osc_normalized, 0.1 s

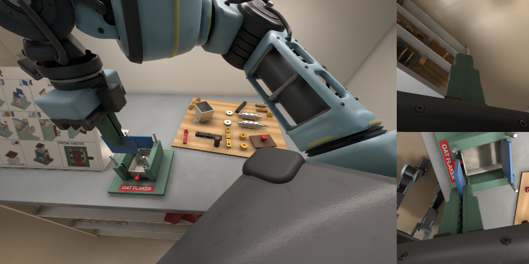R 448 -54 184, 0 1 -100, 71 -70 -1, 3. L 375 363 247, 0 0 -100, 26 97 0, 0. Base. Head -42 44. Camera 192 -54 386, 54 -48 -69, -67 -75 0

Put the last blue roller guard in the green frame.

[0.002, 0.003, -0.047, 0.000, 0.000, 0.000, 1.00, 0.000, 0.000, 0.000, 0.000, 0.000, 0.000, 1.00, 0.000, 0.000, 0.000, 0.000, 0.000]
